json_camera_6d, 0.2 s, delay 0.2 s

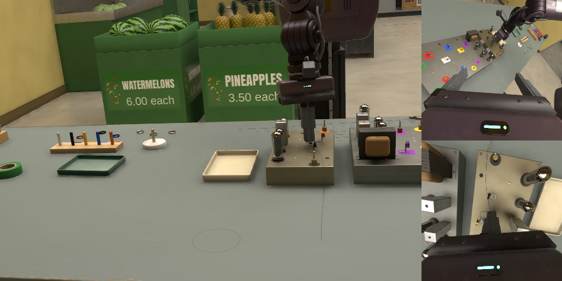R 208 -10 1138, 11 98 16, -99 11 -2, 0. L 541 -266 1162, -74 67 3, -51 -59 63, 110. Camera 422, -9 -95 -31
{"right": {"position": [0.208, -0.010, 1.138], "rotation": [0.034, 0.159, -0.987, -0.993, 0.115, -0.016], "gripper": 0.000}, "left": {"position": [0.541, -0.266, 1.162], "rotation": [-0.444, -0.446, -0.777, -0.509, -0.588, 0.629], "gripper": 0.110}}

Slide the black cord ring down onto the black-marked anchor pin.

{"right": {"position": [0.214, -0.010, 1.141], "rotation": [0.210, 0.008, -0.978, -0.966, 0.158, -0.206], "gripper": 0.000}, "left": {"position": [0.541, -0.266, 1.162], "rotation": [-0.445, -0.446, -0.777, -0.510, -0.587, 0.629], "gripper": 0.110}}
